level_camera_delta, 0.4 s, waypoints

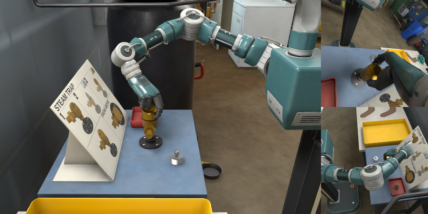R -41 486 905, 1 100 1, 76 0 -65, 49, tips 16 15 124, 24 79 125, 6 79 125, -10 43 56, -22 41 51. Base. Camera 619, 0 46 89, 100 1 0

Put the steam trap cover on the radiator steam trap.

R500494500499562501486t503542486i497477495m499477493r500499500l500500500 B500500500
